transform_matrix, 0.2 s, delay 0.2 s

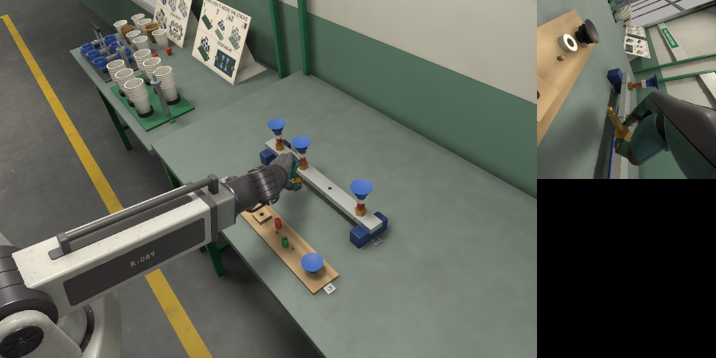R 626 315 80, 60 8 -80, 9 98 16, 5, tips 16 29 122, 16 64 123, 7 33 70, -8 29 64, -17 31 56. Base. Camera 396 -449 862, 14 71 -69, 94 -32 -13
matrix: -0.798 0.088 0.596 0.626 0.165 0.983 0.076 0.315 -0.579 0.159 -0.799 0.080; gripper: 0.005; thumb: 0.016 0.029 0.122; index: 0.016 0.064 0.123; middle: 0.007 0.033 0.070; ring: -0.008 0.029 0.064; little: -0.017 0.031 0.056
base: 0.000 0.000 0.000

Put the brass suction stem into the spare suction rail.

matrix: -0.800 0.301 0.519 0.634 0.422 0.897 0.131 0.302 -0.426 0.324 -0.845 0.089; gripper: 0.000; thumb: 0.017 0.045 0.117; index: 0.018 0.050 0.120; middle: 0.007 0.032 0.070; ring: -0.008 0.029 0.063; little: -0.017 0.031 0.057
